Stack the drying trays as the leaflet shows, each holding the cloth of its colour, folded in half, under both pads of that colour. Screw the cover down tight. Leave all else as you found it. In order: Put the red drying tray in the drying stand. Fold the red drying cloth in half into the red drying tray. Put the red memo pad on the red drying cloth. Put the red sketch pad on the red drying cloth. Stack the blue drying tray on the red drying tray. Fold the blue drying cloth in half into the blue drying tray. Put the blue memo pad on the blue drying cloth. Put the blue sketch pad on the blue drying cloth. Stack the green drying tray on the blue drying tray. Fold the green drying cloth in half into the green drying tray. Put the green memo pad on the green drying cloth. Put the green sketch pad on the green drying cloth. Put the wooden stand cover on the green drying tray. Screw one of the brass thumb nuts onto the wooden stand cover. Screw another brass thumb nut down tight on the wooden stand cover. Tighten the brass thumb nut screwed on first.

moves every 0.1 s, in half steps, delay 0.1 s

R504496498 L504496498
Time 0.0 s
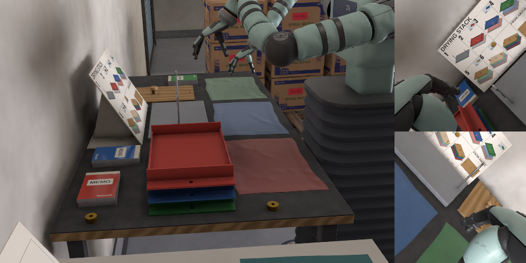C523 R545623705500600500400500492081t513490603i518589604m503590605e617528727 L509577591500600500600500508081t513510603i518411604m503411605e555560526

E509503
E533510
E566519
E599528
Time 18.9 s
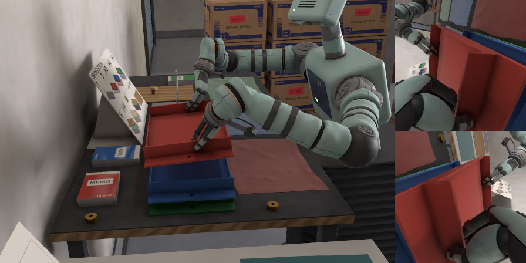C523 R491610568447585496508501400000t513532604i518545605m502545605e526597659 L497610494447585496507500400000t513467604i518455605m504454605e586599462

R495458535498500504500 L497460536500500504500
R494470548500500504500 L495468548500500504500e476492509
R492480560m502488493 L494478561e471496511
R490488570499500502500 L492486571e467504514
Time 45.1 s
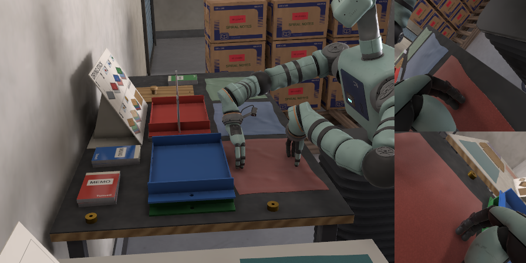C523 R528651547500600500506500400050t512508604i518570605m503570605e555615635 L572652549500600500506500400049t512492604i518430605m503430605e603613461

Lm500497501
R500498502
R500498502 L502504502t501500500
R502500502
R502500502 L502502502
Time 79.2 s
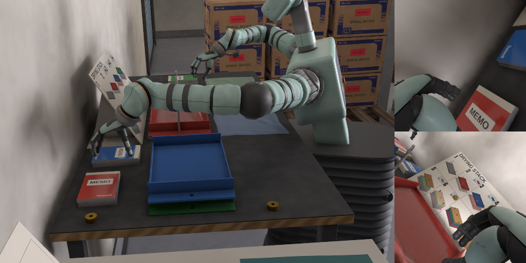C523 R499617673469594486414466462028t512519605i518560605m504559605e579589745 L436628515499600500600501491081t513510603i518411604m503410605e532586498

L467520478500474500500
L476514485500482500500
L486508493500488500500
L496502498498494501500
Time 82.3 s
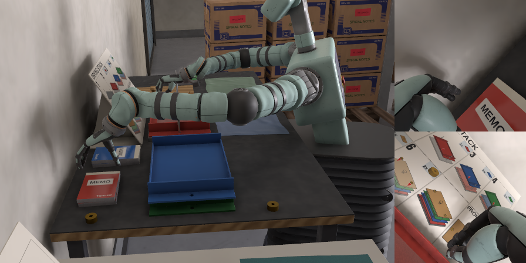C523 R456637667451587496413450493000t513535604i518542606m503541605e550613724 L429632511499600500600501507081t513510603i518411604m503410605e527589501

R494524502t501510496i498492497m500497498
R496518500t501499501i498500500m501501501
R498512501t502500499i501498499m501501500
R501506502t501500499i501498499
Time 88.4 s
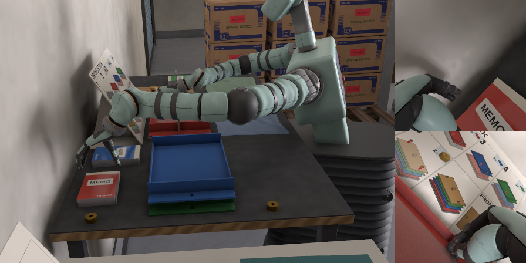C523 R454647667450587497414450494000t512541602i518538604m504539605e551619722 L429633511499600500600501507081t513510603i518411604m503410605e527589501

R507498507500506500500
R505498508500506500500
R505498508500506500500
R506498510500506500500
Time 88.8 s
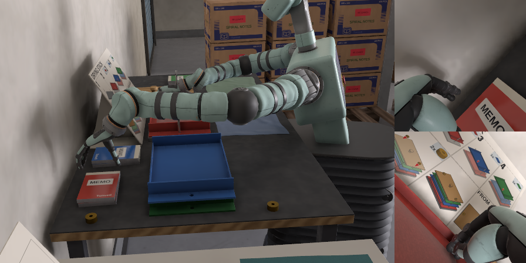C523 R455647669450587499413450497000t512541602i518538604m504539605e551620722 L429633511499600500600501507081t513510603i518411604m503410605e527589501

R505498508500506500500
R505498508500508500500
R505498508498506501500
R504498507500504500500
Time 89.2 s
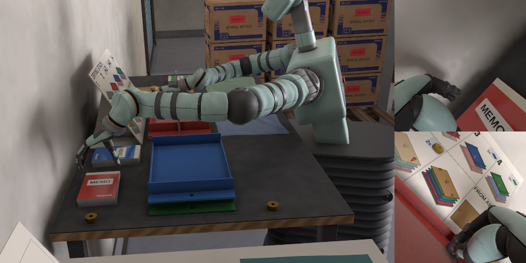C523 R456647670450587501413450502000t512541602i518538604m504539605e552621722 L429633511499600500600501507081t513510603i518411604m503410605e527589501

R503500505500504500500
hold
R504498502
Re496494500
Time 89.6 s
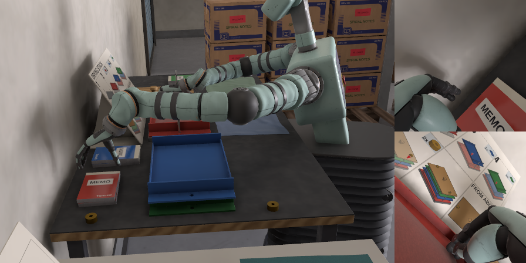C523 R456647671450587502413450504000t512541602i518538604m504539605e552621722 L429633511499600500600501507081t513510603i518411604m503410605e526589501

hold
hold
hold
R501496502t505525485i497483490m501489494
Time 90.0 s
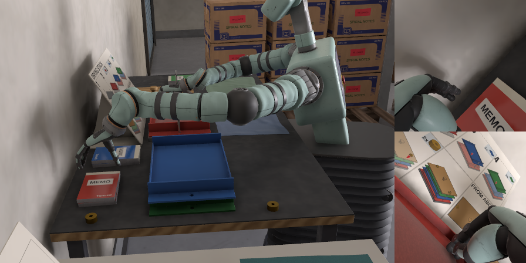C523 R456647671450587502413450504000t512541602i518538604m504539605e551621723 L429633511499600500600501507081t513510603i518411604m503410605e526589501

R501490502t504516492i498490494m501494496
R503482501t502499500i500503500m500505500
R507474500t501494502i500506501
R515468497502496499500t501488502i500510501m499508500
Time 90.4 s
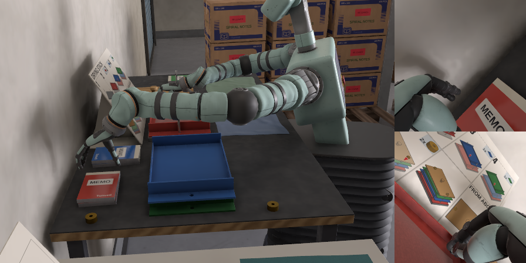C523 R457644671450587502413450504000t512541602i519543605m504543605e551619723 L429633511499600500600501507081t513510603i518411604m503410605e527589501

R526462495503492501500t501491502i500503500m499504500
R540460496504486500500t501488501i500507500m500508500
R552460493505482497500t500496500i499502500m500503500
R560460490505480497500t500492500i499507500m500507500e522462531
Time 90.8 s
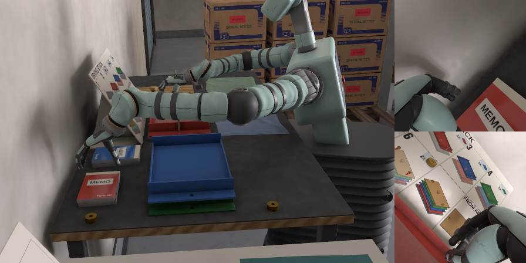C523 R464636670451587500413451494008t513529604i518550605m504550605e555614728 L429633511499600500600501507081t513510603i518411604m503410605e527589501

R563460491506478498500t500497500i499503500m500503500e526458533
R563462495508478497500t500494500i500506500m500505500
R562464500509476496500t500497500i500503500
R558468508509476496500t500496500i500504500m500504500
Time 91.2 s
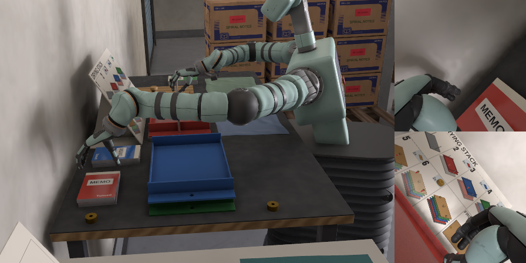C523 R478628668453588498415453476019t513523604i518555605m504555605e562605736 L429633511499600500600501507081t513510603i518411604m503410605e527589501

R553474516511474498500
R550480522512472497500t500498500i500502500
R551482527512474497500t500498500i500502500m500502500
R550482530513474499500
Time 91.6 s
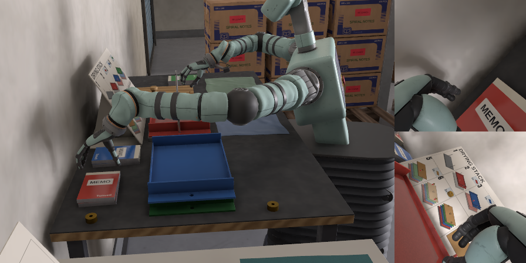C523 R489624672455589496421458456025t513521604i518558605m504558605e573595743 L429633511499600500600501507081t513510603i518411604m503410605e526589501

R548482531513472499500t500498500i500502500m500502500
R547482529513472499500i500501500
R547484529513472499500t500498500i500501500m500502500
R549484528513472499500i500501500
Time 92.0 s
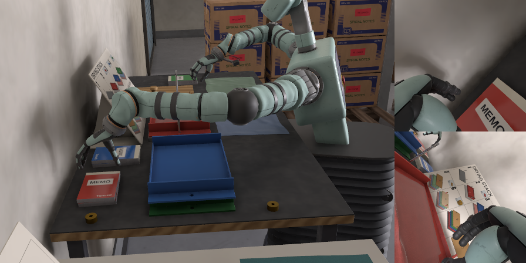C523 R499621679456590497432464436028t512519604i518560605m503560605e587586747 L429633511499600500600501507081t513510603i518411604m503410605e526589501

R547482529513474499500
R542482525511478498500
R536486519511480498500
R527490516509484499500
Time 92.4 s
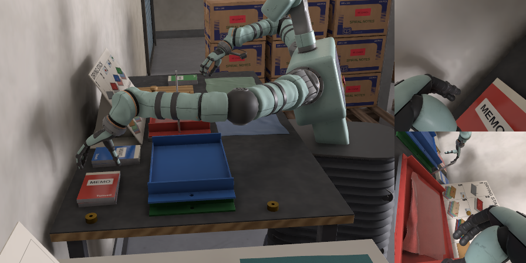C523 R508618684457590497444471422030t512518604i518561605m503561605e598580747 L429633511499600500600501507081t513510603i518411604m503410605e526589501

R516492511504490500500
R508494505
hold
R503498501
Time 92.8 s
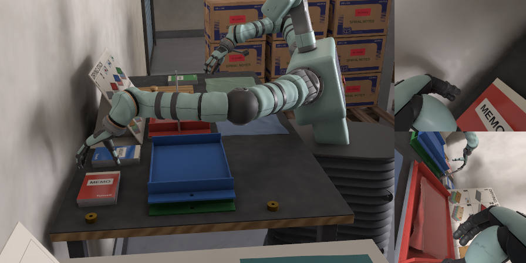C523 R510617685458590497447473419030t512518604i518561605m503561605e600579747 L429633511499600500600501507081t513510603i518411604m503410605e526589502

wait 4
R501500502
hold
hold
hold
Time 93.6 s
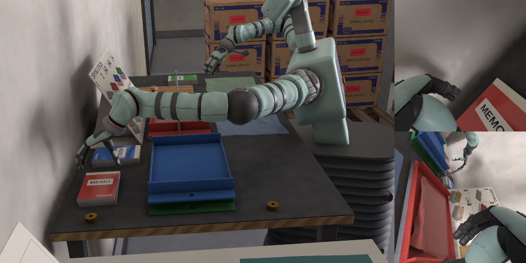C523 R510617685458591497447473419030t512518604i518561605m503561605e600579747 L429633511499600500600501507081t513511603i518411604m503410605e526589501

Lt500501500i499498500
Lt500506498i499493497m500496498
Lt500513493i500487492m500489493
Lt498517489i500482488m500483489
Lt499514489i500486489m501484488
Lt499509492i500489491m501489492
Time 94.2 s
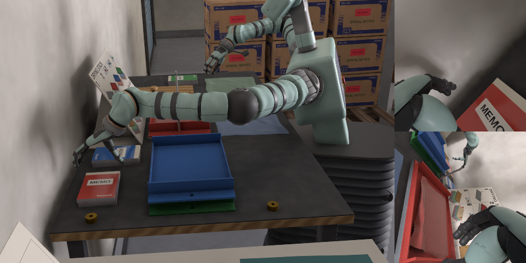C523 R510617685458591497447473419030t512518604i518561605m503561605e600579747 L429633511499600500600501507081t512527594i518394596m503394595e526589501

Li500493493
Li500498497m500498498
hold
L503498501t501499500i500504503m500501501
L503502501t501496503i500506504m500503502
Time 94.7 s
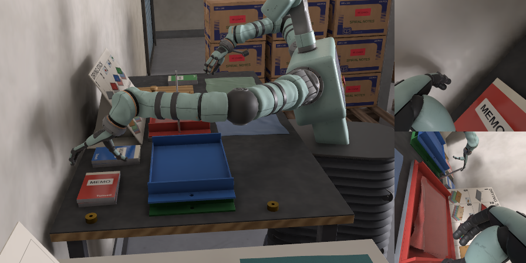C523 R510617685458591497447473419030t512518604i518561605m503561605e600579747 L429633511499600500600501507081t512531590i518390590m504389591e526589501

L500510500t501497503i500501501m500502502
L500518500t500495504i500503502m500502501
L500526500t500501500i500501501m500502502
L499530498t500499500m500501501
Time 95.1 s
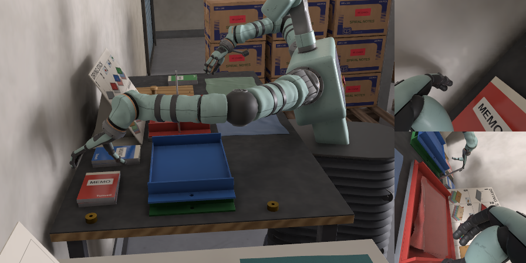C523 R510617685458591497447473419030t512518604i518561605m503561605e600579747 L429636511500600500600500507081t513527593i518394593m504392593e526591502

L499532498t500495503i500505503m500503502
L499534498t500498502i500501501
L497532499t500497502i500504502m500503501
L499526498t500502499i500499499m500501501
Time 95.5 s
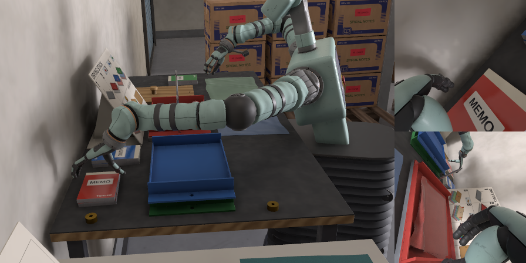C523 R510617685458591497447473419030t512518604i518561605m503561605e600579747 L428644511499600500600501507081t513525595i517397595m504395595e525595502

L500520500499500498500t500499501i500502501m500501501
L500512500t500493503i500505502m500503501
L502504499t500501499i500498499m500499500
L503500501m500499500
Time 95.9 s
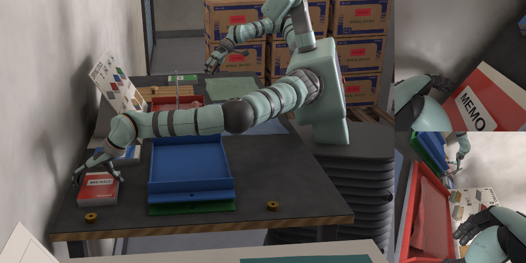C523 R510617685458591497447473419030t512518604i518561605m503561605e600579747 L427649510500600500600500507081t513522596i517401597m504397596e524596503

hold
hold
hold
L503498501t500497503i500504503m500504503
L503500501t500495504i500507505m500507505
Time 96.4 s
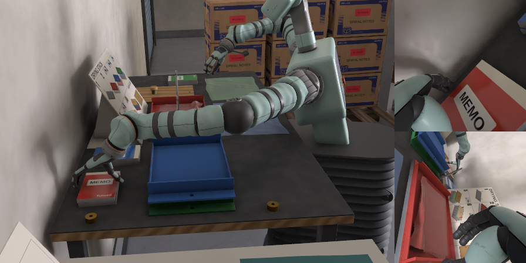C523 R510617685458591497447473419030t512518604i518561605m503561605e600579747 L427649510500600500600500507081t513525594i517396595m504396596e524597503

Lt500490506i500511507m500511507
Lt500491505i500512507m500512507
Lt500493504i500511506m500512505
Lt500498501i500501500m500500499
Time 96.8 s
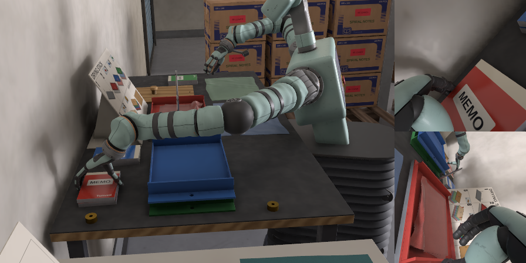C523 R510617685458591497447473419030t512518604i518561605m503561605e600579747 L427650510500600500600500507081t513518600i517405601m504406604e524597503

Lt500498500i500504501m500500499
Lt500492502i500508502m500501499
Lt500490502i500509502m500504500
Lt500490503i500511503m500509502
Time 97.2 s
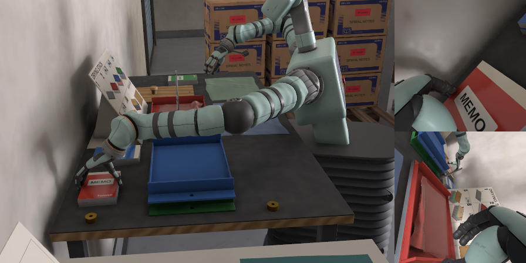C523 R510617685458591497447473419030t512518604i518561605m503561605e600579747 L427649510500600500600500507081t513517600i517406602m504407603e524597503

Lt500486504i500515505m500510503
hold
Lt499486504
hold
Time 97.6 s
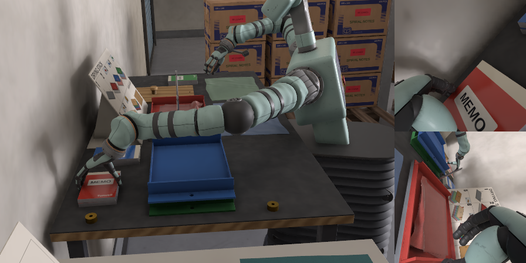C523 R510617686458590497447473419030t512518604i518561605m503561605e600579747 L427649510500600500600500507081t513516600i518406602m504408604e524597503

hold
L503496501
L503492501
L502484499
L503474501
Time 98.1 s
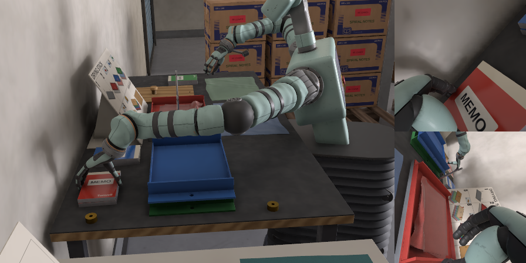C523 R510617685458591497447473419030t512518604i518561605m503561605e600579747 L427648510500600500600500507081t513516601i518407603m504408604e524596503

L503468501
L503468501
L503470501
L503472501
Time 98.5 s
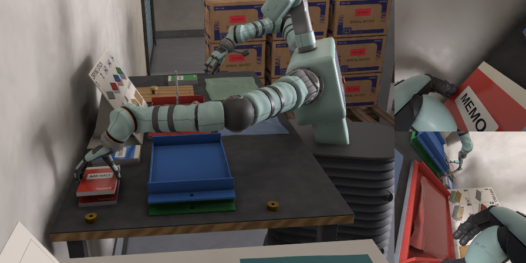C523 R510617685458590497447473419030t512518604i518561605m503561605e600579747 L427642510500600500600500507081t513516601i518407603m504408604e524594503

L503478501i500512504
L503486501
L503490501
hold
